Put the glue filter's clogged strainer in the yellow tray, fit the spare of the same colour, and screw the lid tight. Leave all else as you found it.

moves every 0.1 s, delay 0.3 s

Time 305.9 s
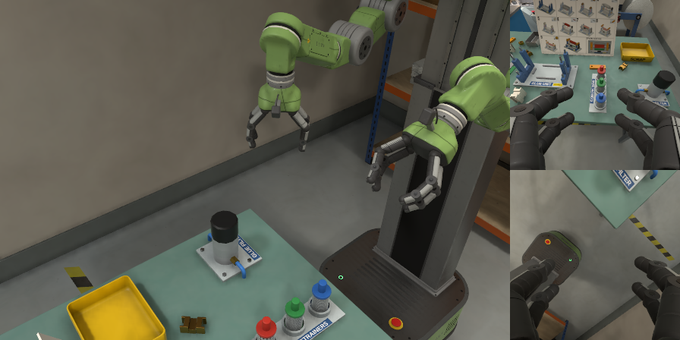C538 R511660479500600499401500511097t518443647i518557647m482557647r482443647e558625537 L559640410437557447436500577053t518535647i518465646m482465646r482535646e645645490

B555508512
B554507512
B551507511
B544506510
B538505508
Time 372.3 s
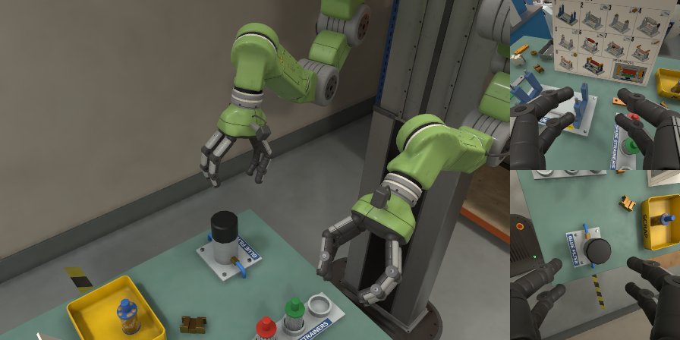C538 R489652439483596476414474455079t519452646i518547646m482548646r482452646e534636507 L534645367447557438424500565053t518535646i518466646m482465647r482535647e618640455

done
